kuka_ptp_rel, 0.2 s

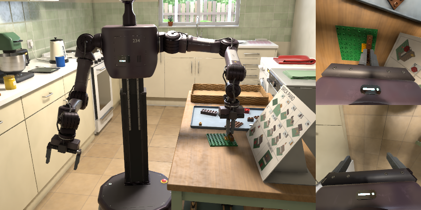R joints 17 11 -3 82 -22 -100 26, 528 -302 -16, -1 -27 -96, 8 96 -27, 110. L joints 64 80 -79 94 -75 -6 99, 411 467 49, 0 1 -100, 7 100 1, 8. Torso joints 734. Base. Camera 1653 50 623, -94 6 -33, 6 100 -2

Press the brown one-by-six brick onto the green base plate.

L: PTP_REL {A1 -0.43, A2 -0.25, A3 -0.21, A4 -0.40, A5 0.64, A6 -0.12, A7 -0.20}
L: GRIP(0.4)
